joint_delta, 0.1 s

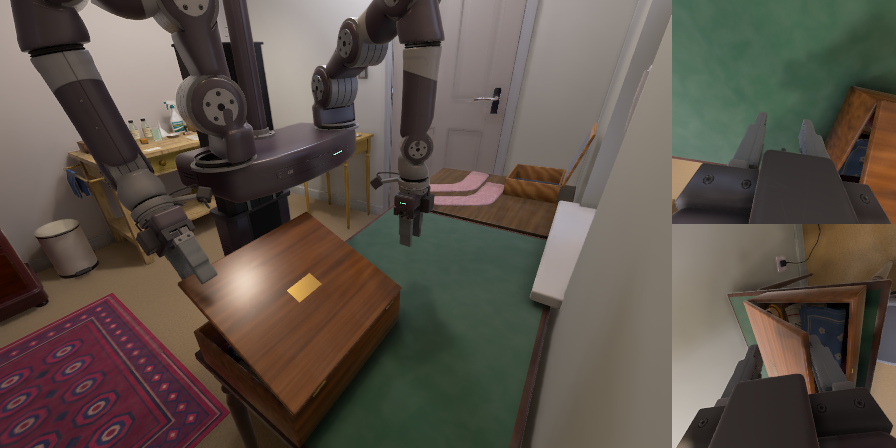R joints 106 3 66 119 83 38 -101, 156 -347 954, 63 1 -77, -77 1 -63, 60. L joints -20 55 -3 129 52 -1 -32, 351 84 884, 0 1 -100, 1 -100 -1, 43. Torso joints 792. Base. Camera 611 -526 1269, -56 69 -47, 80 60 -6

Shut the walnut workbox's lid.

R569584563397497491424499 L500505490506503499497500 B500500500
